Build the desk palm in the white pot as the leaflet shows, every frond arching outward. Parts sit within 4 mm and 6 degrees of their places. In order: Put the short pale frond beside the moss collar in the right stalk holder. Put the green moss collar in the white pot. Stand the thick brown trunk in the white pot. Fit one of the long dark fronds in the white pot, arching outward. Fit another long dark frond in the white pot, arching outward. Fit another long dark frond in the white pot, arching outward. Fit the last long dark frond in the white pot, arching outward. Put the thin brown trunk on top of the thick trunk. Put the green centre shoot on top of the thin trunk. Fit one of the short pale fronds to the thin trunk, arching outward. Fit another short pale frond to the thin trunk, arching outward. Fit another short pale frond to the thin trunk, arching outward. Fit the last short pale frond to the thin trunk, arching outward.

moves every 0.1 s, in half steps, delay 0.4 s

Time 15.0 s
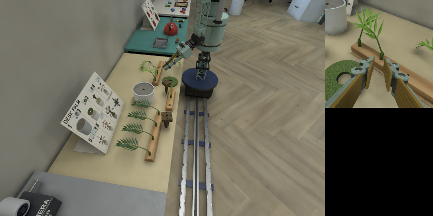C547 R508694551426559468462501592032e568526572

R538522464496480502540
R532518469497486500540
R524514475497490500538
R513508487
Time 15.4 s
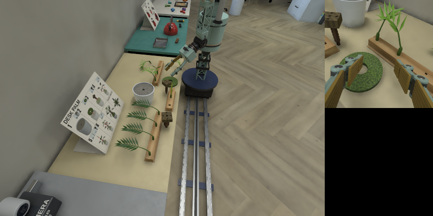C547 R517699542430559459449499586089e573531568

hold
hold
hold
R489510491501498498500
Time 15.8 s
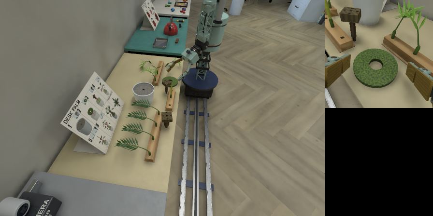C547 R524702536434557452441500581146e576537565

R476520482
R467528477
R471526478
R478522483
